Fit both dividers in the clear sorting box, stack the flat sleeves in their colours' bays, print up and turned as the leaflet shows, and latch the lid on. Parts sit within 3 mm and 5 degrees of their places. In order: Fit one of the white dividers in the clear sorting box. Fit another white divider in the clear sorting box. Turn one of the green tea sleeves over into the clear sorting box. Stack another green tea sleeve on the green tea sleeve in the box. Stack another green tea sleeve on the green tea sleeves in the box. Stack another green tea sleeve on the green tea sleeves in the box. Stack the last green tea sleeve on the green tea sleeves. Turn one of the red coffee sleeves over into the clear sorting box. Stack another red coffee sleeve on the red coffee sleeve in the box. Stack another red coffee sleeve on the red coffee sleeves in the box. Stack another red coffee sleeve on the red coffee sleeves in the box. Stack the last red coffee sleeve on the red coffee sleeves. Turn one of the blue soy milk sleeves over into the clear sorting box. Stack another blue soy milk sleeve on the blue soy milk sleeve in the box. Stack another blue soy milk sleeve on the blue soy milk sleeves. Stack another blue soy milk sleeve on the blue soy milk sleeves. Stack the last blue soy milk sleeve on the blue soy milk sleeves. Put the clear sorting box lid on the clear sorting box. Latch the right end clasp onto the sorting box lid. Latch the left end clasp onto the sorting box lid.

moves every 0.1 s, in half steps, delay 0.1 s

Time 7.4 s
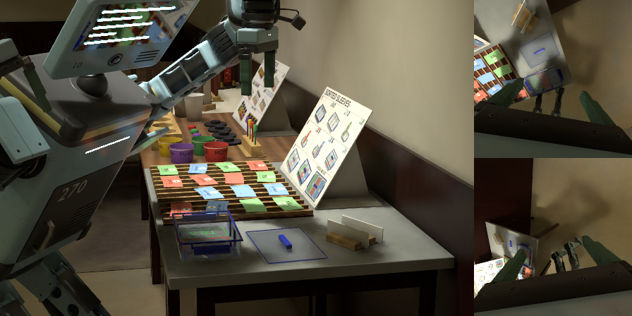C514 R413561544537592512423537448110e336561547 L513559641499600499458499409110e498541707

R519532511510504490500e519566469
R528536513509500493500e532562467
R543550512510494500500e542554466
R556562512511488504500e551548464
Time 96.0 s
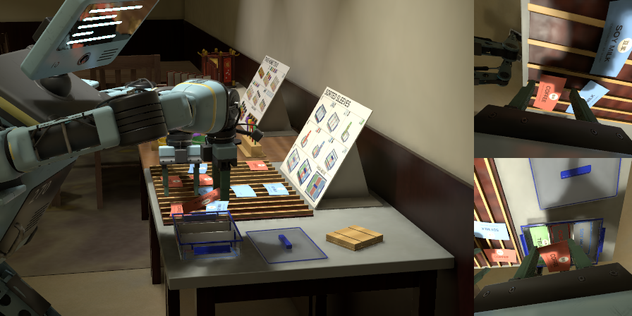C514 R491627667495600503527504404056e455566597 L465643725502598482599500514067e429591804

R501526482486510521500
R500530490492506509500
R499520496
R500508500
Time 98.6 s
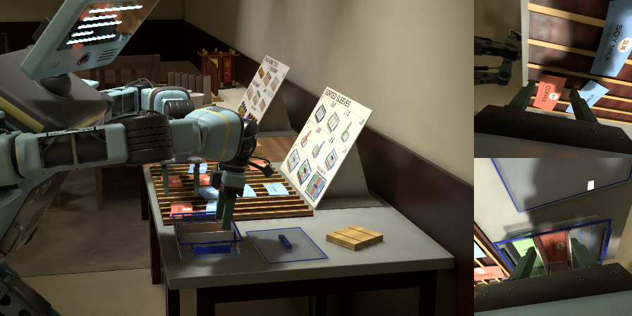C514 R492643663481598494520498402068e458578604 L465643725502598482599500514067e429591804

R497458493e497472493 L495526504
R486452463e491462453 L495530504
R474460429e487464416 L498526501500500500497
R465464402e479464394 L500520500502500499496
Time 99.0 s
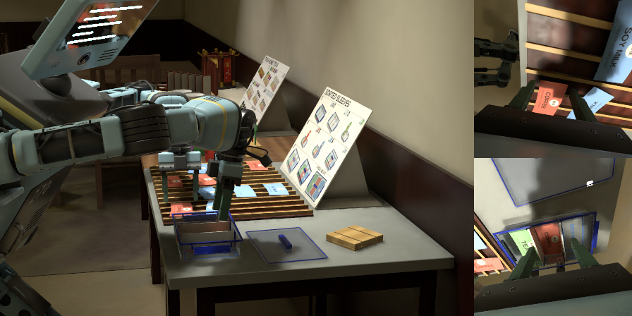C514 R490635658482598494520497402068e457573600 L464648726502598482599500514067e428591804

R459468392 L500512500502500499497
R456472387 L500506500
R456474387 L500502500500500500497
R462474398e452484405
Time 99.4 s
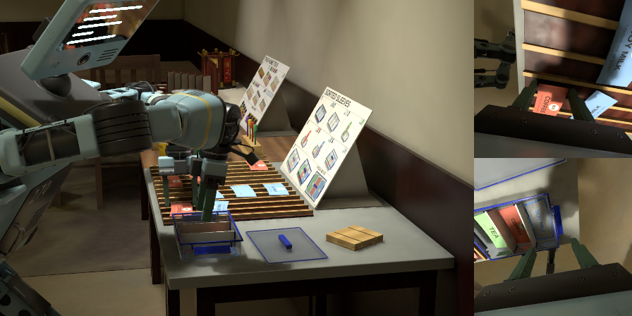C514 R481628635482598494520498402068e451566576 L464650726503598483599500514058e428592804

R466478412e453484422 L500500500500500500497
R474484436e464490445
R483492457
R494496479
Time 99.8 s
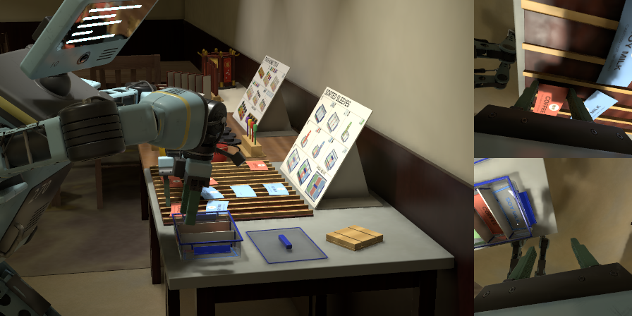C514 R475624618482598494520498402068e441564559 L464650726503598483599500514056e428592804

R498498494
hold
hold
L500480500
L502456496500502500500
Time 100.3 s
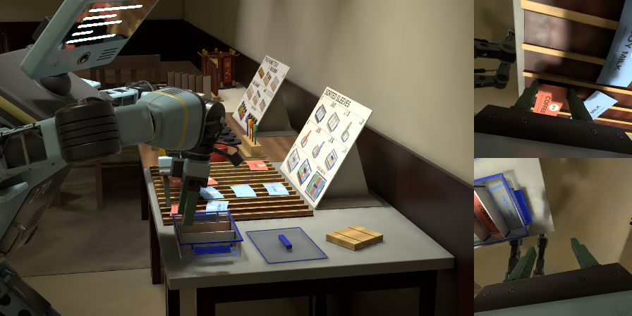C514 R474624616481598494520498402068e440564557 L464650726503598483599500514056e428592804

L508434484502510499500
L515426468503522498500
L526444446503536498500
L533470430505548496500
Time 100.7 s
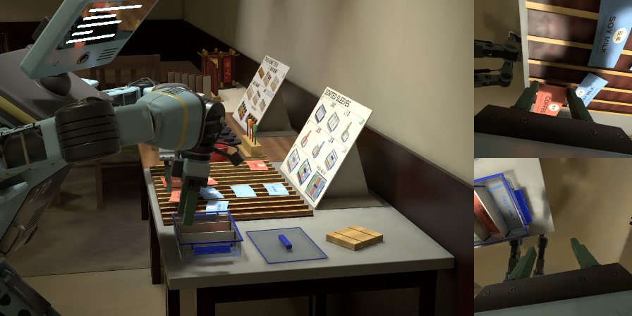C514 R474623616481598494520498402068e440564557 L466638723503599483600499506056e433590802

L537486422506552495500
L537490422506554495500
L537490422505554493500
L536492423505552493500
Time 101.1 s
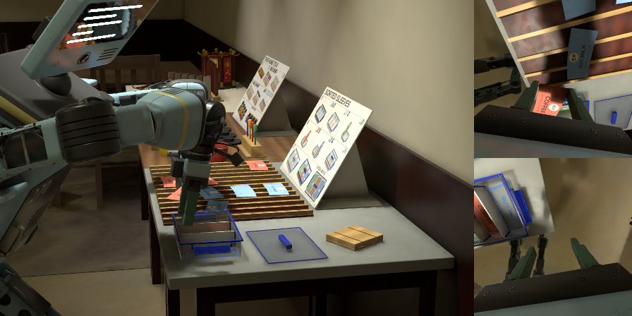C514 R474624616481598494520498402068e440564557 L474633707500599487595496469056e453590787

L536492423505552493500e562490417
L537490422505552493500
L537488422503552495500
L537490422503554495500
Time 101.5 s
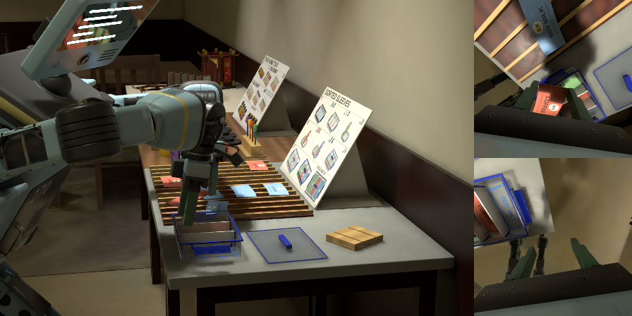C514 R474624616481598494520498402068e440564557 L481631690499600491575495435056e467589769

L537492422505554493500
L536492423505552493500
L532492431503546495500
L529496443503538495500
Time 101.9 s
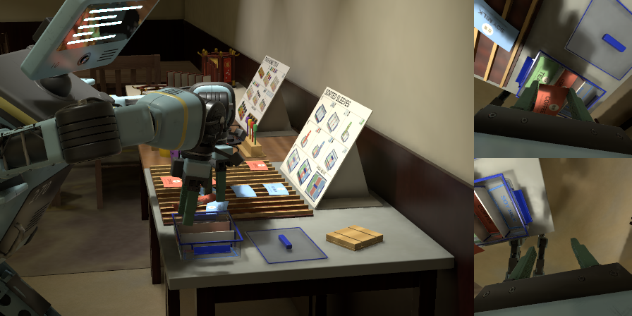C514 R474624616481598494520498402068e440564557 L489629673500600495544495410056e475587750

L518508462502526496500e507494461
L509520480500514497500
L503518495
hold
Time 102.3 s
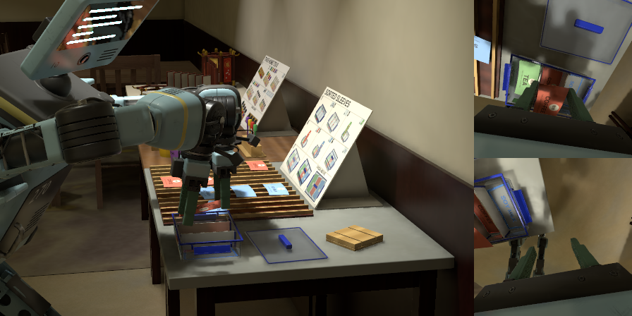C514 R474624616481598494520498402068e440564557 L494630664502600497524496403056e477586740

hold
L500500500
hold
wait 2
L503514500
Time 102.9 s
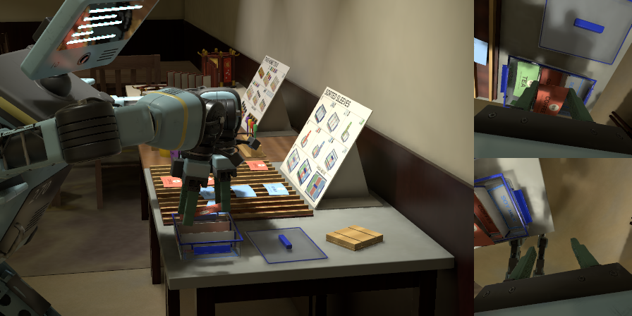C514 R474624616481598494520498402068e440564557 L494632664502600496524496403056e477587740

L506528501502498499500
L504536502
L501536502
L500530500
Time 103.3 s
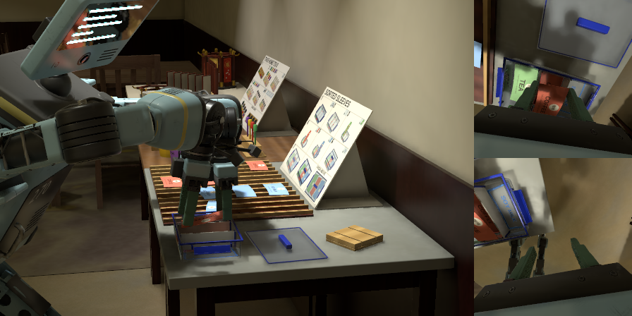C514 R474624616481598494520498402068e440564557 L495637664503600497525497403056e477590740

L500522500
L500512500
L500504500500500500512
hold
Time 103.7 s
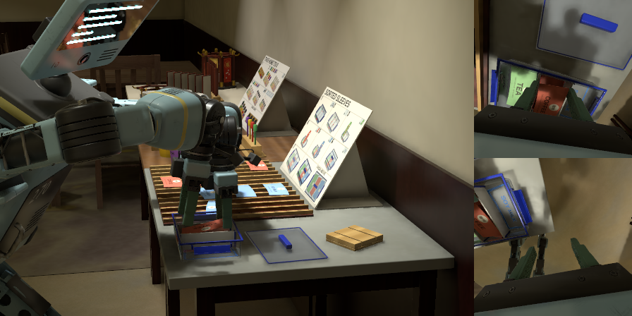C514 R474624616481598494520498402068e440564557 L495641664503600497525496403056e477592740

hold
hold
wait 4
L500478503
L497458510500496500500
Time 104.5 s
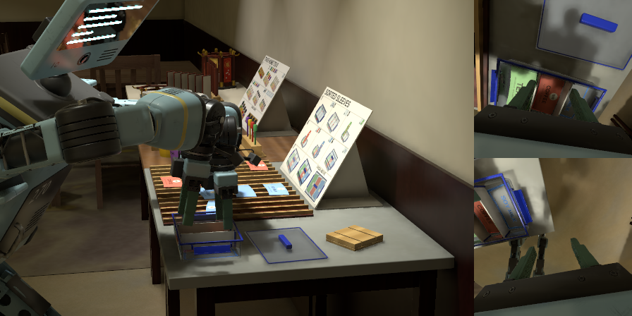C514 R474624616481598494520498402068e440564557 L495641664503600497525496403068e477592740

L485462542500484500500e492476542
L472478581500470500500
L465490610500462503500
L461498621500458503500
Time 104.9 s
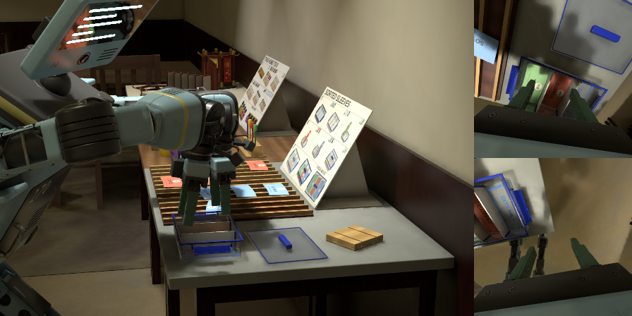C514 R474624616481598494520498402068e440564557 L492634673503600497536496407068e475589749

L458502623501456502500
L456502625501456502500e435496614
L456502625500456503500e420496615
L458500623500456503500e410496608
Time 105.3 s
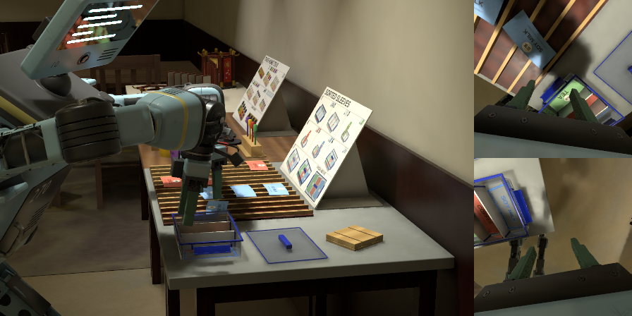C514 R474624616481598494520498402068e440564557 L483634699503600498563497423068e464589774

L459500622500456503500
L459500622500456503500
L458502623502456503500
L458502623502456503500
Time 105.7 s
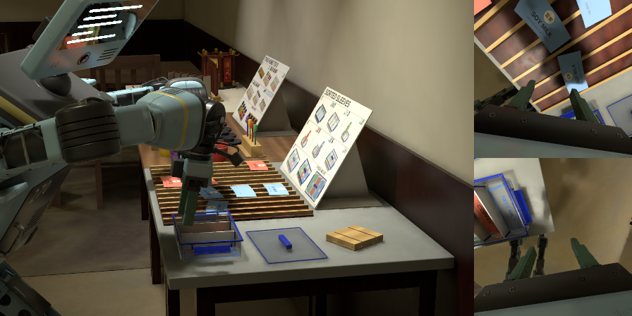C514 R474624616481598494520498402068e440564557 L474634726503600498585497448068e442589797

L459500622501456502500
L459500622501458502500
L459500622500458503500
L459500622500456503500e367494516
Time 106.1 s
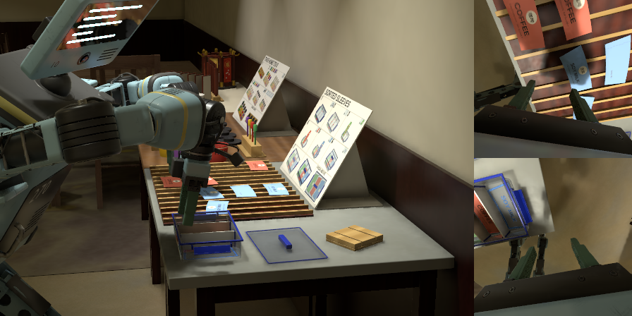C514 R474624616481598494520498402068e440564557 L465634752502600500597498478068e412587809

L459502622501456502500e380502504
L461504621501458502500
L466518604501464502500
L472534581501470502500
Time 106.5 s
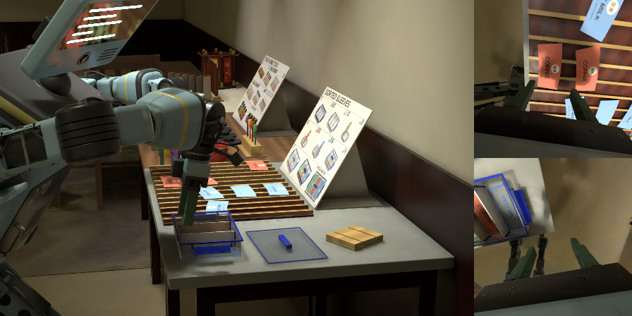C514 R474623616481598494520498402068e440564557 L456635779500600499600500510068e386586811

L485540545501484502500
L495536517500494500500
L500522503
hold
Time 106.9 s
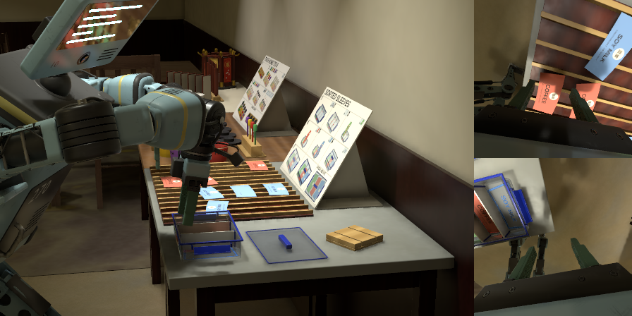C514 R474624616481598494520498402068e440564557 L452642790500600499597500524068e377585809

hold
hold
hold
L494512502e492506499
L489524506e490506497
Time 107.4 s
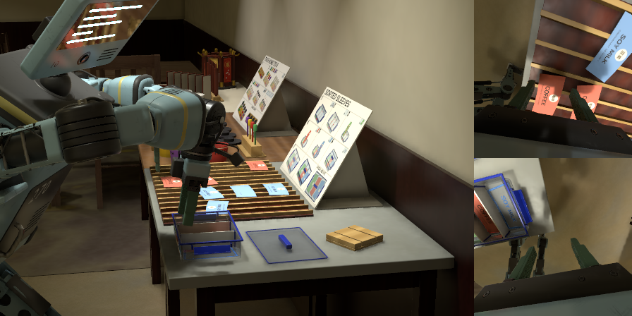C514 R474624616481598494520498402068e440564557 L452643790500600499597500524068e377585809

L494528505e492502499
L498526501500500500497
L500522500500500500496
L500516500500500500497
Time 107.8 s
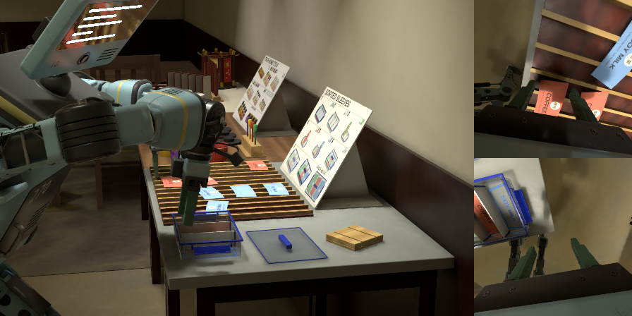C514 R474624616481598494520498402068e440564557 L450649791500600499597500524065e376585809

hold
L499502498500500500497
hold
L500500500500500500497
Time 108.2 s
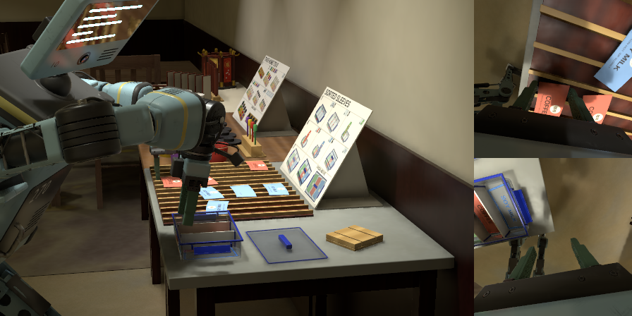C514 R474624616481598494520498402068e440564557 L450651791500600499597500524059e376585809

hold
L500500500500500500497
hold
hold
L500478500501500502496
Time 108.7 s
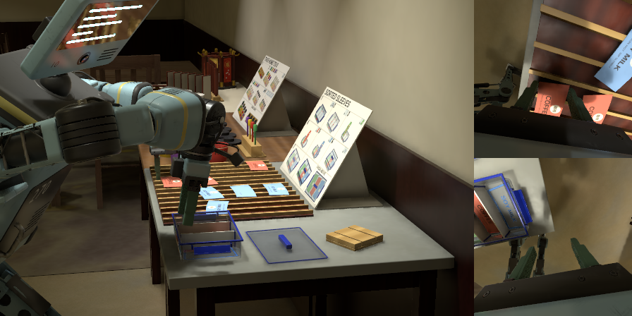C514 R474624616481598494520498402068e440564557 L450651791500600499597500524056e376585809

L502452496501502502508
L510432474502510499500e512504503
L519426447502520499500e532508508
L528446414503530498500e563508511
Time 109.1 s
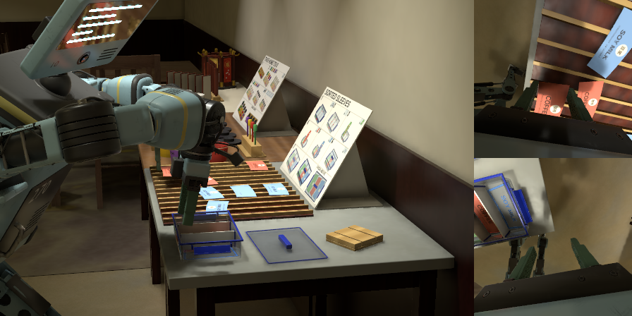C514 R474623616481598494520498402068e440564557 L452640787501600500598499519056e377585809

L537476389503540498500
L542488377505544496500
L541492375505546496500
L541492375502546496500
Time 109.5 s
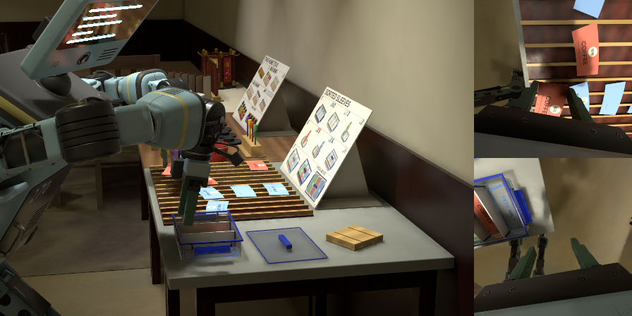C514 R474624616481598494520498402068e440564557 L460634763503600504599497490056e396586811

L543494374502546496500
L543494374503546495500
L541492375503544495500e645500435
L541490375503544498500
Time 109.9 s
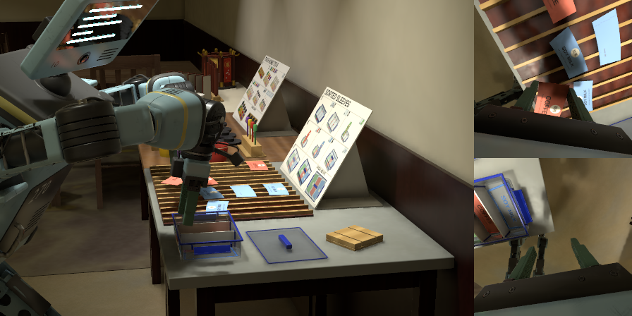C514 R474624616481598494520498402068e440564557 L469632736508600504590495457056e428588804

L541490375505546496500
L541494375503546495500
L543492374503544495500
L543492374502544496500e586490383
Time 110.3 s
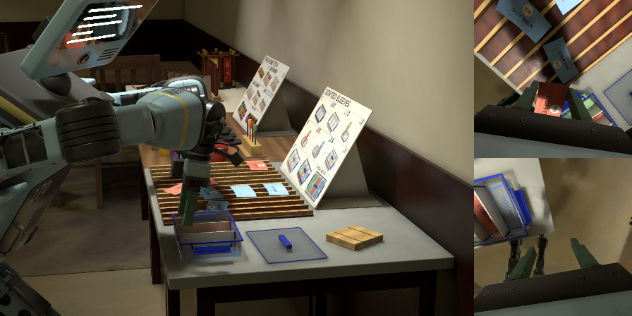C514 R474624616481598494520498402068e440564557 L478630709512599505571495429056e456588785

L543492374502546496500e570486385
L541492375503546495500e557486385
L539492376503544495500
L537494386503540495500
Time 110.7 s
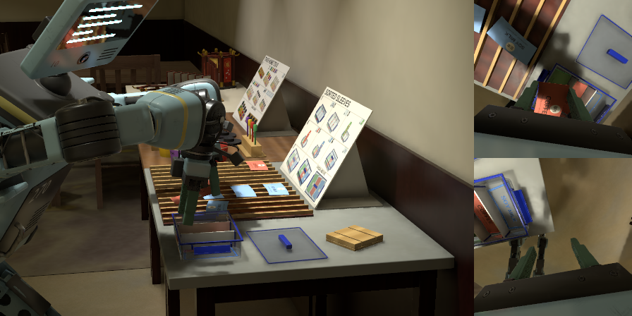C514 R474623616481598494520498402068e440563557 L487628682516599503543496410056e472585759

L534498401502536496500
L523510436500524497500
L512522467499512498500
L505518491500504500500
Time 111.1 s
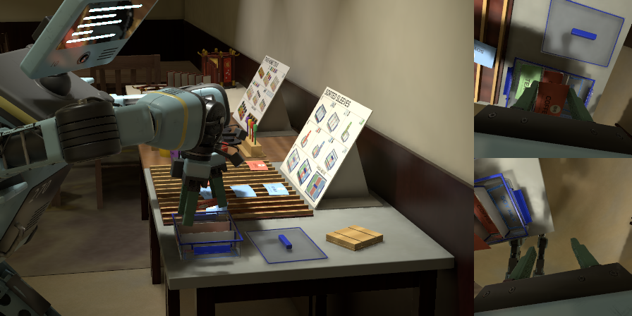C514 R474624616481598494520498402068e440564557 L493629664518598501522497403056e477585740

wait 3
L500500500
hold
hold
L503514500499502498500
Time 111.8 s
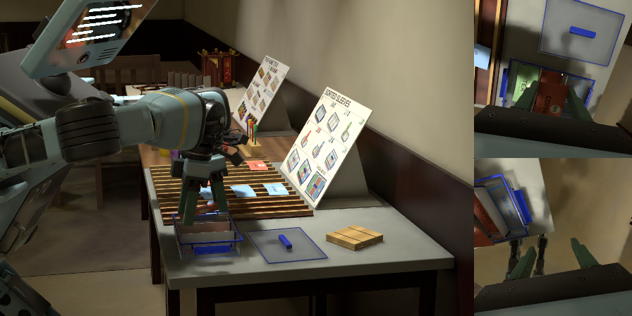C514 R474624616481598494520498402068e440564557 L493631664518598501521497402056e477586739

L507528502499504498500
L504536502
L501536502
L500530500
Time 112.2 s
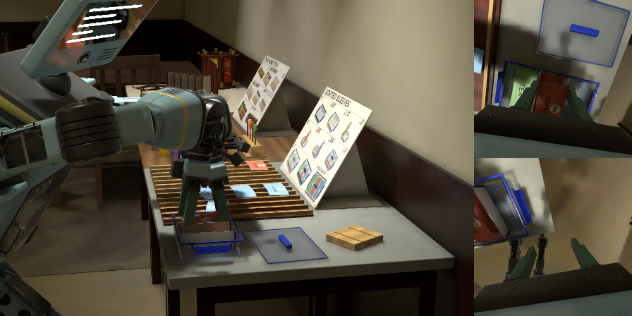C514 R474624616481598494520498402068e440564557 L494637664519598500520497402056e477589740

L500522500
L500512500e500498497
L500504500502500499512
hold
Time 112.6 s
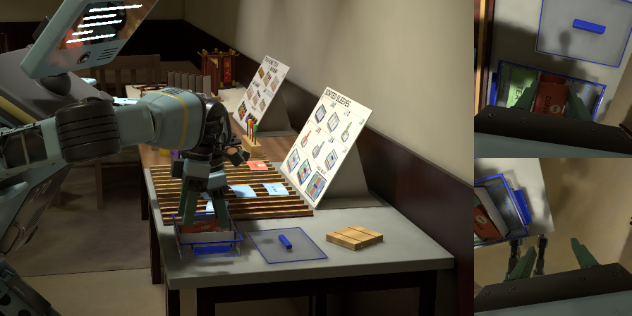C514 R474624616481598494520498402068e440564557 L494641664519598501520497402056e477591740

hold
hold
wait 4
L500478503
L499460511498496501500
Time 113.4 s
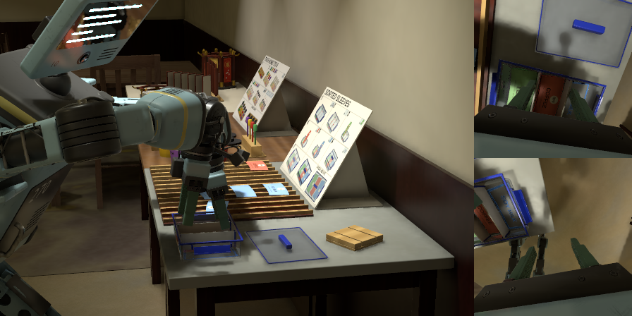C514 R474624616481598494520498402068e440564557 L494641664519598501520497402068e477591740

L492462545498484501500
L488476584497470502500
L483490613495460504500
L481498623497456505500e462500610
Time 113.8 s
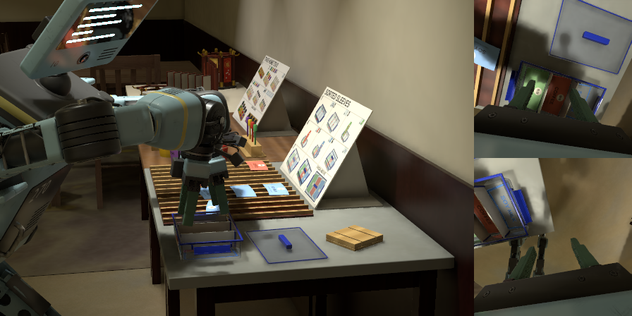C514 R474624616481598494520498402068e440564557 L492634673518598502531496405068e475588748

L479502627497456505500e448498618
L479500627497454505500e437500617
L479500627497454505500
L479502627497454505500
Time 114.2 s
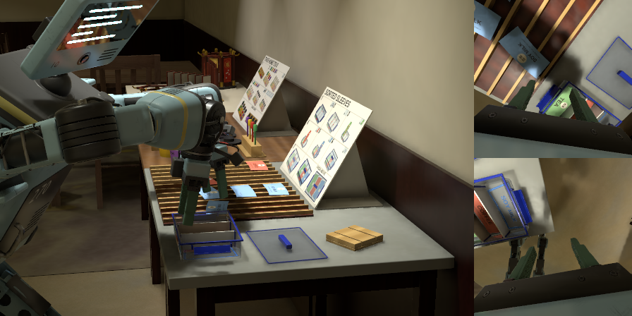C514 R474623616481598494520498402068e440564557 L488634700514599503560494421068e465589773

L479502627495454504500
L479502627495456504500
L480500626497456505500
L480500626497454505500
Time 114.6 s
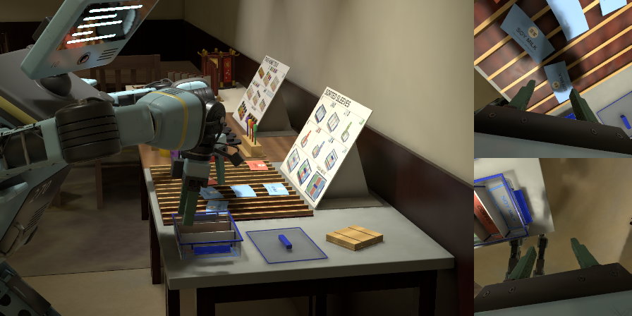C514 R474624616481598494520498402068e440564557 L483634728510599504584494445068e445590794

L479502627497454505500
L480502629497454505500
L480500626497456505500
L480500626497456502500
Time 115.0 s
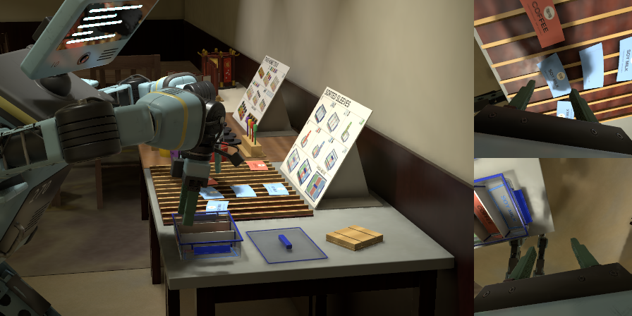C514 R474624616481598494520498402068e440564557 L478634755505600503597496477068e421588807

L481502623497456502500e417492518
L481504623497456505500e428500512
L484518605497462505500
L488534581500470503500
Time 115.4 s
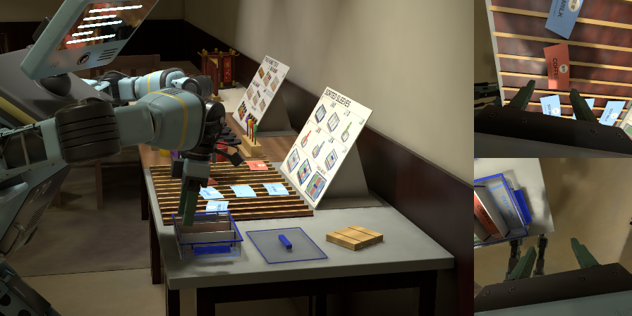C514 R474624616481598494520498402068e440564557 L474635782501600501599499510068e402587811

L492542547500482500500
L497536518500494500500
L500522503
hold
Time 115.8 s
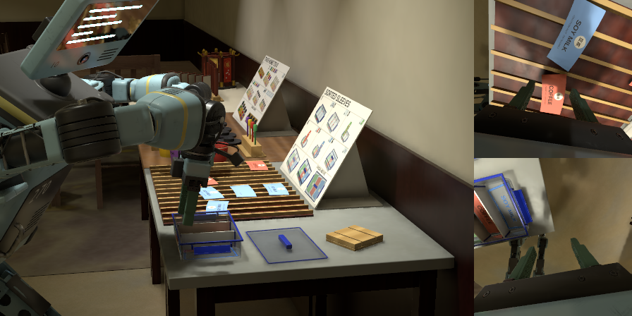C514 R474623616481598494520498402068e440564557 L472642794500600500597500525068e397586811

hold
hold
hold
L500512503
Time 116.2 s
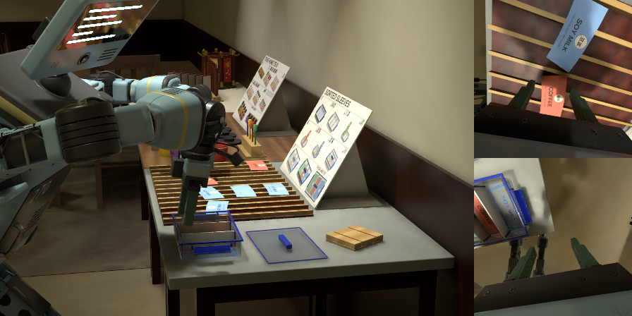C514 R474624616481598494520498402068e440564557 L472643794500600500597500525068e397586811

L499526508
L499530508
L500526503
L500520500
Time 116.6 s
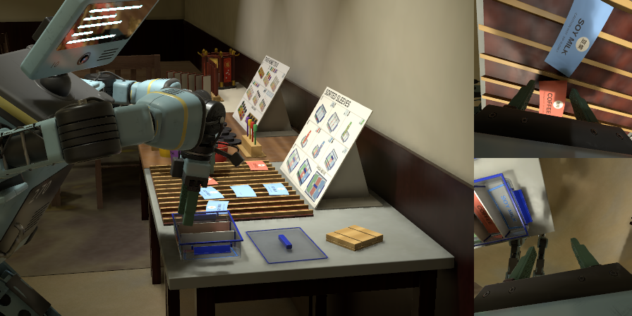C514 R474624616481598494520498402068e440564557 L472648795500600500597500525068e397586811

L500514500
L504508499
L508502501
L512500503
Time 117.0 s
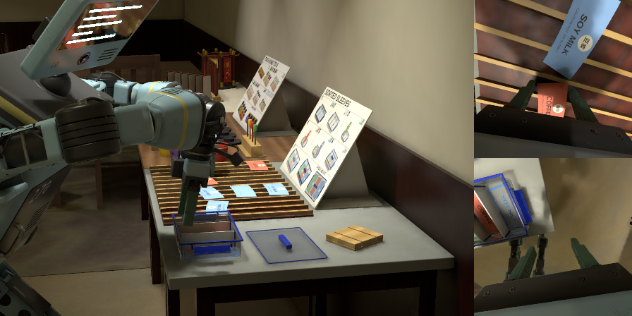C514 R474624616481598494520498402068e440564557 L473651795500600500597500524068e398586811

L512500503500500500497
L511500501
L510500503500500500497
hold
